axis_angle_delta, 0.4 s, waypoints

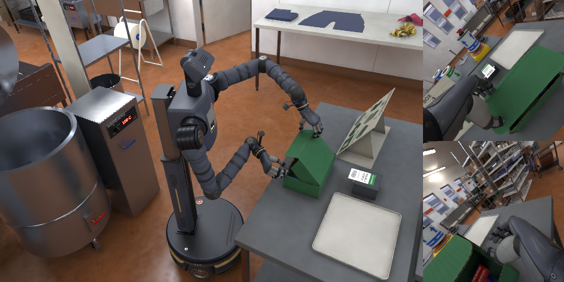R 494 -126 963, 95 -10 -30, -11 -99 -1, 14, tips 16 32 124, 22 61 125, 5 61 125, -12 62 121, -27 63 110. L 597 68 1035, 0 0 -100, -81 59 0, 60, tips 15 -9 125, 21 -85 125, 4 -84 125, -12 -85 122, -28 -87 109. Base. Camera 445 -1296 2104, -19 75 -63, 98 19 -8

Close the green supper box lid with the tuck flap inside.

right position: -1.1 -3.0 0.0; rotation: -0.78 0.15 0.60 15.7; gripper: 1.6; thumb: -0.2 -0.1 0.0; index: -0.1 0.1 0.0; middle: -0.1 0.2 0.0; ring: -0.1 0.0 0.0; little: 0.0 0.2 0.0
left position: 0.1 -0.1 -0.1; rotation: 0.91 0.41 -0.09 0.1; gripper: 5.9; thumb: 0.0 0.0 0.0; index: 0.1 0.2 0.1; middle: 0.0 0.0 -0.1; little: 0.0 0.1 0.0
base: 0.0 0.0 0.0
